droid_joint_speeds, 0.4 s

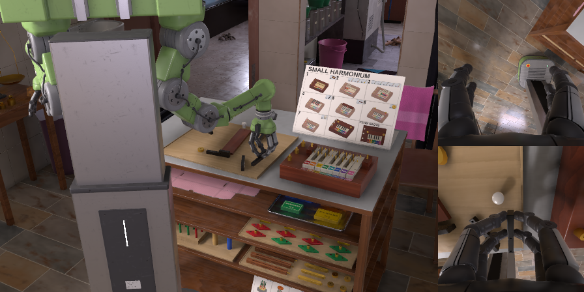R joints 48 -30 64 62 140 119 -143, 314 -459 838, 0 0 -100, -58 -81 0, 7, tips 19 -12 146, 18 11 146, -18 10 146, -18 -12 146. L joints 26 -35 92 60 70 -160 135, 398 349 1011, 0 0 -100, 0 -100 0, 126, tips 18 74 147, 18 -74 147, -18 -74 147, -18 74 147. Torso joints 769. Base. Camera -1350 -281 1715, 89 0 -45, -2 -100 -4

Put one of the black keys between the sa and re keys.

[0.33, -0.17, 0.13, 0.29, -0.22, 0.37, 0.84, 1.00, 0.000, 0.000, 0.000, 0.000, 0.000, 0.000, 0.000, 0.000, 0.000, 0.000, 0.000, 0.000, 0.00, 0.00, 0.00, 0.00, 0.00, 0.00, 0.00, 0.00, 0.000, 0.000, 0.000, 0.000, 0.000, 0.000, 0.000, 0.000, 0.000, 0.000, 0.000, 0.000, 0.000, 0.000, 0.000, 0.000]
